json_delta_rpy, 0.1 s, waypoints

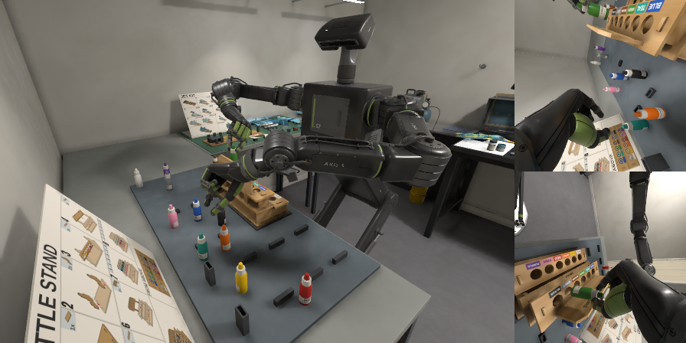R 459 -90 1010, 52 24 -82, -43 90 -1, 6, tips 15 31 124, 16 60 125, 7 45 63, -10 42 56, -22 42 51. L 649 114 959, 63 -8 -77, 3 100 -8, 12, tips 15 -28 125, 16 -66 126, 6 -43 74, -10 -40 66, -22 -39 60. Base. Camera 850 588 1283, -53 -74 -42, -81 59 -1

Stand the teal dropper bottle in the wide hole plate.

{"right": {"position": {"x": 7.2, "y": 59.8, "z": -8.1}, "rotation": {"roll": 0.4, "pitch": 0.4, "yaw": 2.2}, "grip": 0.00, "thumb": {"thumb_x": 1.4, "thumb_y": 10.4, "thumb_z": -2.9}, "index": {"index_x": 1.9, "index_y": -9.3, "index_z": -2.7}, "middle": {"middle_x": 0.0, "middle_y": 0.0, "middle_z": -0.1}, "ring": {"ring_x": -0.9, "ring_y": -0.2, "ring_z": -0.3}, "little": {"little_x": 0.6, "little_y": -0.9, "little_z": 0.7}}, "left": {"position": {"x": 26.4, "y": 0.1, "z": -31.2}, "rotation": {"roll": 3.5, "pitch": -5.5, "yaw": -10.6}, "grip": 0.13, "thumb": {"thumb_x": 0.1, "thumb_y": 0.3, "thumb_z": 0.1}, "index": {"index_x": -0.1, "index_y": -0.2, "index_z": 0.0}, "middle": {"middle_x": 0.0, "middle_y": 0.0, "middle_z": 0.1}, "ring": {"ring_x": 0.0, "ring_y": 0.3, "ring_z": 0.4}, "little": {"little_x": 0.2, "little_y": 0.0, "little_z": 0.1}}, "base": {"forward": -0.2, "left": 0.3, "turn_left": 0.0}}
